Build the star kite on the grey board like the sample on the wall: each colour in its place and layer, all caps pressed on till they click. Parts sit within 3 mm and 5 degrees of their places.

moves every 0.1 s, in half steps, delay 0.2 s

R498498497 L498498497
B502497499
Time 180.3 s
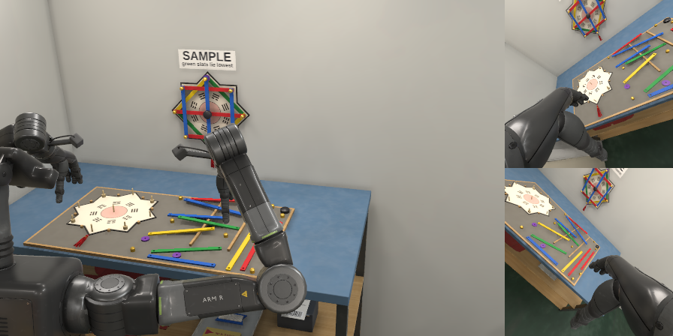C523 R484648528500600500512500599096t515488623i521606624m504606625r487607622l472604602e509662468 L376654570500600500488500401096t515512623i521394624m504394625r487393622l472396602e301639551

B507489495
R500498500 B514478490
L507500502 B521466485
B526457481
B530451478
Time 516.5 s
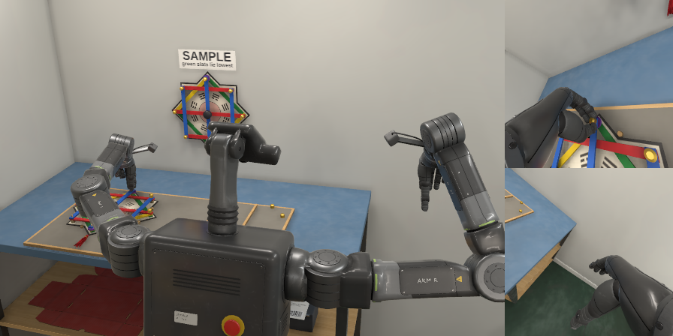C523 R600648535499600500529501596096t515488623i521606624m504606625r487607622l472604602e615662471 L389705684500600500522500403005t514466624i524445626m506446624r490459557l478459552e386665583

Lt500502500i500498500m500497500
Lt500505500i500493500m500492500r500500501l500501501
Lt501507500i500490500m500489501r500500503l501502503
Lt501507500i500493500m500492501r500501504
Lm500497501l501501503
Lt501500500r500500502
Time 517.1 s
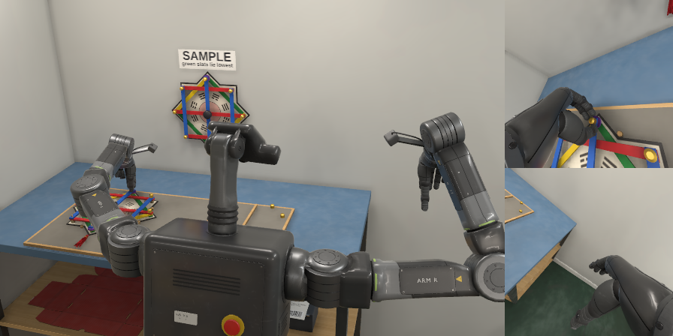C523 R600648535499600500529501596096t515488623i521606624m504606625r487607622l472604602e615662471 L389706684500600500522500403022t514473624i523435626m506436625r491460560l479461555e386665583

Lt500497500r500500502l500500502
Lt500496500i500504500m500503500r499499503l500499503
Lt500495500i500506500m500505500
Lt500495500i500506500m500505500
Lt500496500i500506500m500505500r500500501
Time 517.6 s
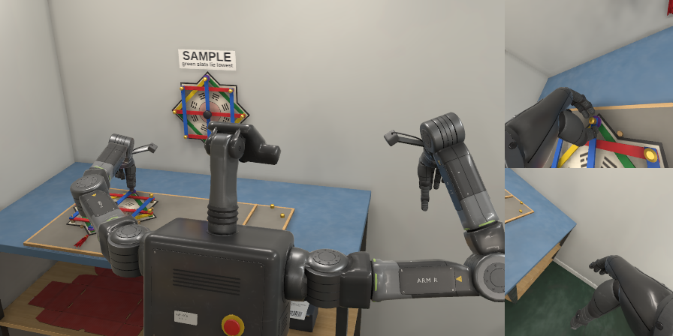C523 R600648535499600500529501596096t515488623i521606624m504606625r487607622l472604602e615662471 L389706684500600500522500403021t515472624i523436626m506436625r490460565l479461559e385665582

Lt500496500i500506500m500505500
Lt500496500i500506500m500505500
Lt500496500i500507500m500505500
Lt500501500i500501499m500505500
Lt500497499i499504498m500501499
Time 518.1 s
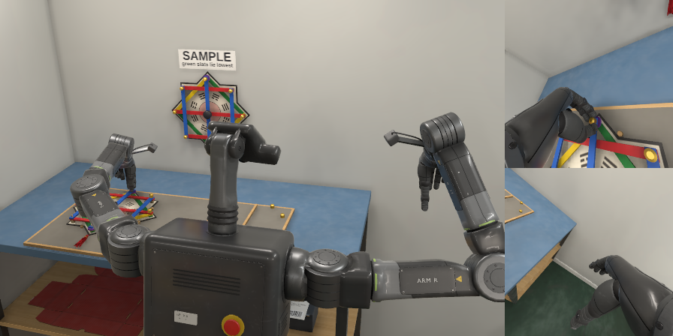C523 R600648535499600500529501596096t515488623i521606624m504606625r487607622l472604602e615662471 L389706684500600500522500403008t515467625i524444626m506444626r490460566l479461560e385665583

Lt501492498i499506498m500502498r500500499l500500499
Lt501487497i499507498m500503498r500500497l500500497
L499494498i498507498m500504498l501500497
L499490498i498508497m500505498r500500497
Lr500500497l501499498
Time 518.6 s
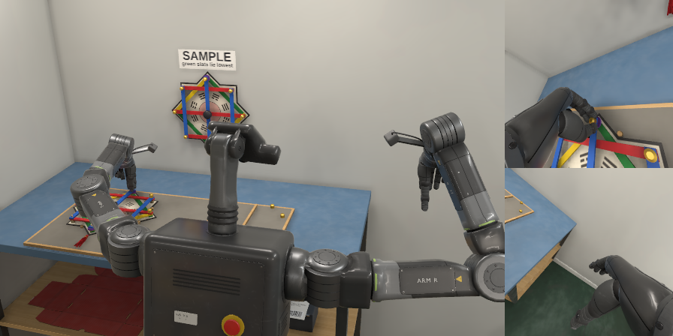C523 R600648535499600500529501596096t515488623i521606624m504606625r487607622l472604602e615662471 L389706684500600500522500403005t515466625i525446626m506445625r490460564l479460558e386665583

L500492497t502488496l500500498
Lr500500497l500500498
Lr500500497l500500498
Ll500499498
Lr500499497l500499498
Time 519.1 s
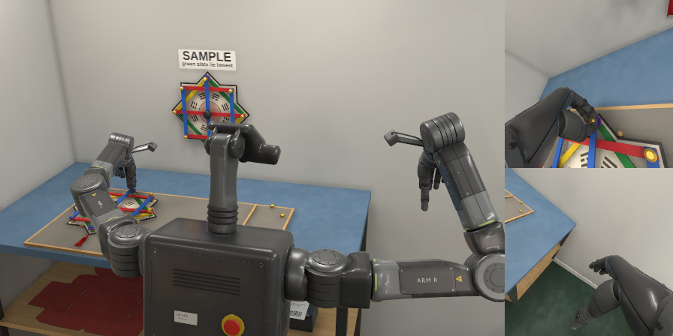C523 R600648535499600500529501596096t515488623i521606624m504606625r487607622l472604602e615662471 L389705684500600500522500403005t515466625i525446626m506446625r490460560l479460555e385665582

Ll500499498
L499500498
L499504498
L500504497t501494498i499504499m500503499
Lt499500500i500501500m500499500l500500501
Lt500501500i500499500
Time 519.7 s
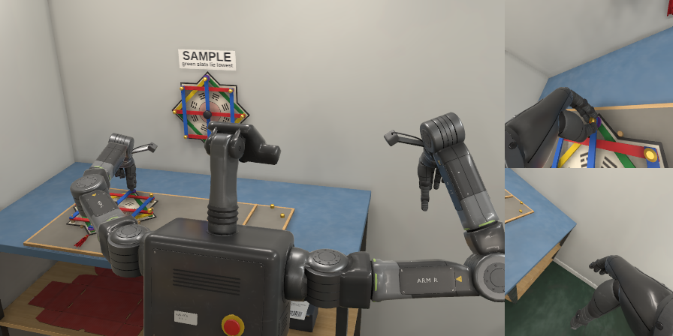C523 R600648535499600500529501596096t515488623i521606624m504606625r487607622l472604602e615662471 L389705684500600500522500403005t515466624i525446626m506446625r490459557l478459552e386665582

Lt500502500i500498500m500498500
Lt500502500m500498500
Lt500503500i499498500m500497500
Lt500506500i499490499m500491500r500500503l500500502
L499498498t500504500i499491499r500501504l500500503
Lt500501500i499494499m500495500l501502504
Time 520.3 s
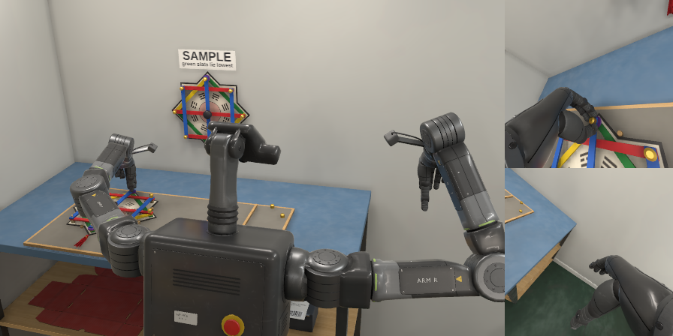C523 R600648535499600500529501596096t515488623i521606624m504606625r487607622l472604602e615662471 L389706684500600500522500403012t515469625i525442627m506442626r490459557l478459553e385665582

Lr500500505l501501503
L502490499r500500504l500500502
L502474499r500499503l500500502
L512464496t500501500i500499500m500499500r500500502
L529468489r500500502
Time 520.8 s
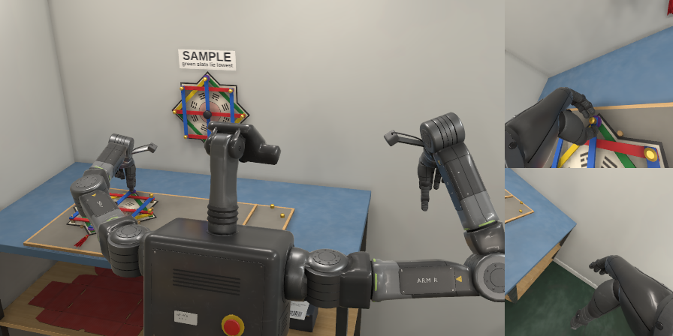C523 R600648535499600500529501596096t515488623i521606624m504606625r487607622l472604602e615662471 L389705684500600500522500403021t515472625i524435625m506435626r490460564l478460557e385665583

L554478483e496488498
L579488479l501501501e499490498
L598496475
L610500471
L613498472
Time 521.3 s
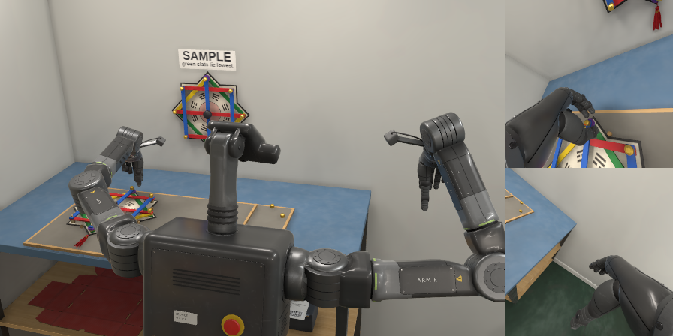C523 R600648535499600500529501596096t515488623i521606624m504606625r487607622l472604602e615662471 L401699681500600500522500403023t515472625i524434625m506434626r490460566l479461559e385662582

L613498472
L612498470e533492518
L614498469e539490519
L613496472e548492522
L615496470e557496523
